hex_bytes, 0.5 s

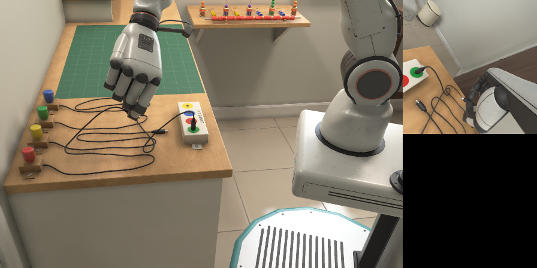R -147 465 731, -38 91 -17, 25 -7 -97, 0, tips 25 54 155, 26 79 157, 9 63 92, -14 60 82, -31 58 74. Base. Camera 562, 2 57 82, 100 -4 0

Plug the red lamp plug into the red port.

9DE6976297333D0718FFF8008008007FD7F47F580080B7E47FF8167F77FC7FF7EE800800800
